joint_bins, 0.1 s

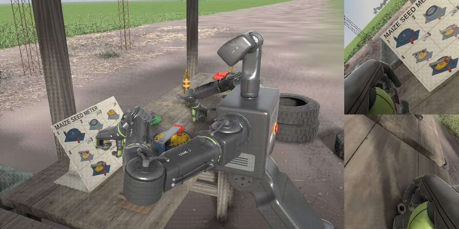R joints 91 66 -117 66 64 -76 112, 446 -641 -4, 0 0 -100, -21 -98 0, 16, tips 17 25 107, 17 69 108, 6 43 74, -10 40 66, -22 39 59. L joints 92 74 -81 135 53 -71 61, 453 250 202, 26 2 -96, -96 9 -26, 15, tips 17 -26 106, 17 -69 108, 6 -43 74, -10 -40 66, -22 -39 60. Torso joints 378. Base. Camera -180 1049 714, 40 -85 -35, -91 -42 -2

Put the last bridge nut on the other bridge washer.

128 128 128 128 128 128 128 24 128 130 128 128 126 128 128 128 128 128 128 128 128 128 128 128 128 128 128 128 128 128 41 128 128 128 128 128 128 128 128 128 128 128 128 128 128 128 128 128 128 128
